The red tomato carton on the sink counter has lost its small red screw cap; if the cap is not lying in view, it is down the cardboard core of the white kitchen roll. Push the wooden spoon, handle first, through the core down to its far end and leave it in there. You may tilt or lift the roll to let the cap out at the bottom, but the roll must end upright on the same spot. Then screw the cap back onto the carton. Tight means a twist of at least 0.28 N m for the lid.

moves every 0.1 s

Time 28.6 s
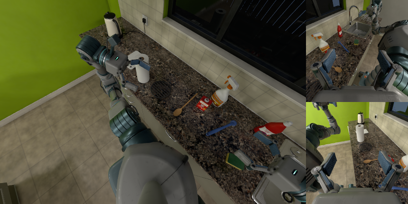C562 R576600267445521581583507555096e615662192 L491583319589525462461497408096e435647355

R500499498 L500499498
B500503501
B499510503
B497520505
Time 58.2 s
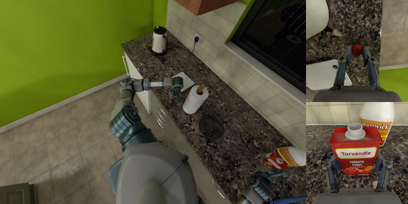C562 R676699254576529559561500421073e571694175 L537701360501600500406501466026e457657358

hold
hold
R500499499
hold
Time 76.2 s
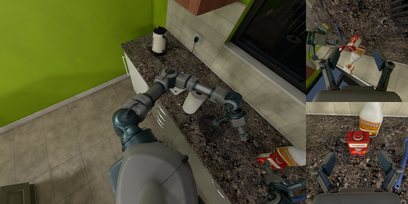C562 R659677243566555551561500421096e573692172 L614657289548574454508549587080e520628355

done
